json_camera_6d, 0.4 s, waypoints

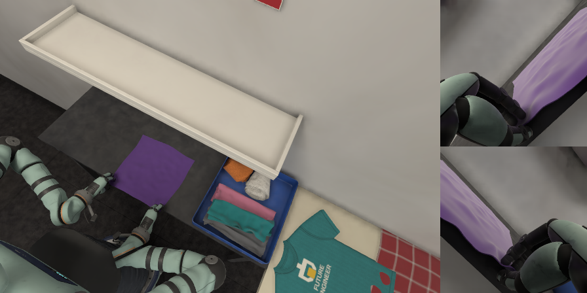R -248 253 935, 15 -5 99, 45 -89 -11, 5, tips 13 32 103, 18 49 105, 3 51 105. L -444 146 962, 12 2 99, -45 89 4, 9, tips 13 -28 104, 17 -50 105, 4 -51 105. Base. Camera 1776, 12 -45 -89
{"right": {"position": [-0.248, 0.253, 0.935], "rotation": [-0.882, -0.458, 0.111, 0.447, -0.888, -0.109], "gripper": 0.005, "thumb": [0.013, 0.032, 0.103], "index": [0.018, 0.049, 0.105], "middle": [0.003, 0.051, 0.105]}, "left": {"position": [-0.444, 0.146, 0.962], "rotation": [0.885, 0.450, -0.115, -0.449, 0.893, 0.039], "gripper": 0.009, "thumb": [0.013, -0.028, 0.104], "index": [0.017, -0.050, 0.105], "middle": [0.004, -0.051, 0.105]}, "base": [0.000, 0.000, 0.000]}

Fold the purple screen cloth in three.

{"right": {"position": [-0.246, 0.252, 0.936], "rotation": [-0.882, -0.457, 0.114, 0.460, -0.888, -0.001], "gripper": 0.009, "thumb": [0.013, 0.030, 0.104], "index": [0.018, 0.049, 0.105], "middle": [0.003, 0.051, 0.106]}, "left": {"position": [-0.442, 0.145, 0.964], "rotation": [0.885, 0.451, -0.113, -0.458, 0.887, -0.050], "gripper": 0.009, "thumb": [0.013, -0.028, 0.105], "index": [0.018, -0.050, 0.105], "middle": [0.004, -0.050, 0.105]}, "base": [0.000, 0.000, 0.000]}
